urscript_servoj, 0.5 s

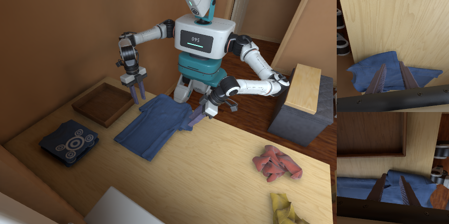R joints 87 24 -74 74 -92 97 -32, 553 -112 70, 2 13 -99, -99 16 0, 40. L joints 71 51 -59 93 -86 82 -31, 535 194 65, 17 -46 -87, 94 35 0, 39. Torso joints 201. Base. Camera 1072 401 690, -59 -38 -71, -54 84 0
servoj([1.5241, 0.4265, -1.2910, 1.2940, -1.6128, 1.6972, -0.5527]) # right
rq_move(176) # right
servoj([1.2429, 0.8913, -1.0268, 1.6300, -1.5020, 1.4261, -0.5413]) # left
rq_move(176) # left
set_torso([0.201])
set_base([0.000, 0.000, 0.0000])

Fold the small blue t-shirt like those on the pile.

servoj([1.5070, 0.3441, -1.3751, 1.2319, -1.6817, 1.7152, -0.5064]) # right
rq_move(170) # right
servoj([1.0784, 0.9764, -0.9948, 1.7101, -1.5061, 1.1850, -0.5125]) # left
rq_move(170) # left
